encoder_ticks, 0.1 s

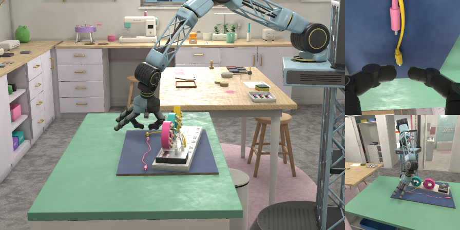R joints -27 60 9 80 140 -52 -129, 755 320 843, 13 -37 -92, 98 18 7, 17, tips 0 -22 158, 30 125 156, 0 19 160, -30 125 157. Torso joints 574. Camera 237 2385 1445, 18 -95 -25, -98 -19 -1
1741,2736,2152,2962,3643,1454,575,17,0,-22,158,30,125,156,0,19,160,-30,125,157,574

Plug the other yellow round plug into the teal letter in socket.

1681,2754,2107,2968,3583,1449,599,17,0,-22,158,30,126,156,0,19,160,-30,124,157,576
